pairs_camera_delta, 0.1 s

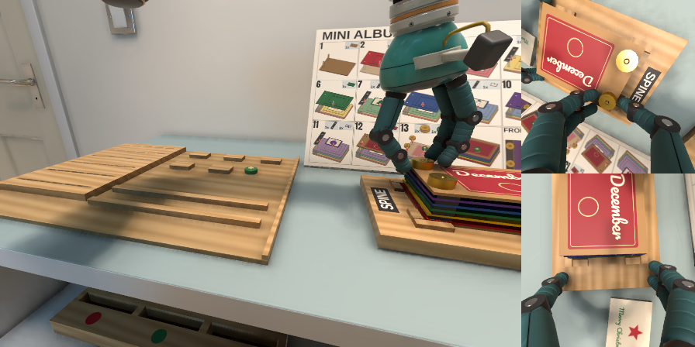R 354 35 251, -35 82 45, 26 -37 89, 114, tips 0 -66 146, 12 65 147, -12 65 146. L 206 -21 305, 24 90 36, -97 25 1, 29, tips 0 24 145, 12 -22 146, -12 -23 146. Base. Head 30 21. Camera 1018, 0 -93 -36

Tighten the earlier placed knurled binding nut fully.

R: position x=+1 y=+4 z=+1 rotation rx=+0.5 ry=+0.1 rz=-0.4 grip=-3 thumb thumb_x=+0 thumb_y=+2 thumb_z=+1 index index_x=+0 index_y=+1 index_z=+0 middle middle_x=+0 middle_y=+0 middle_z=+0 | L: position x=+0 y=+0 z=+1 grip=-6 thumb thumb_x=+0 thumb_y=-5 thumb_z=+0 index index_x=+0 index_y=+4 index_z=+0 middle middle_x=+0 middle_y=+5 middle_z=+0 | base forward=+0 left=+0 turn_left=+0.0 | head pan=+0.1 tilt=-0.1
